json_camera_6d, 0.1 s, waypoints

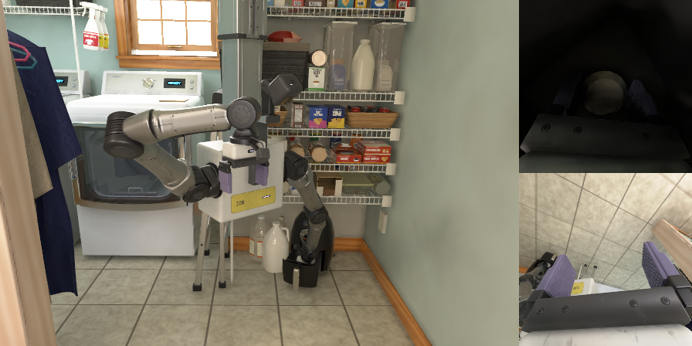R -38 25 921, -2 96 28, -80 15 -58, 94. L 249 560 2168, -18 77 61, 92 -10 39, 63. Base. Camera 1201, 2 -96 -28
{"right": {"position": [-0.038, 0.025, 0.921], "rotation": [0.600, 0.232, -0.765, -0.800, 0.153, -0.581], "gripper": 0.094}, "left": {"position": [0.249, 0.560, 2.168], "rotation": [-0.359, -0.633, 0.686, 0.916, -0.097, 0.390], "gripper": 0.063}, "base": [0.000, 0.000, 0.000]}

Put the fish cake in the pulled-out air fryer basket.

{"right": {"position": [-0.038, 0.025, 0.921], "rotation": [0.600, 0.232, -0.765, -0.800, 0.153, -0.581], "gripper": 0.094}, "left": {"position": [0.247, 0.562, 2.167], "rotation": [-0.358, -0.634, 0.686, 0.915, -0.092, 0.393], "gripper": 0.077}, "base": [0.000, 0.000, -0.001]}
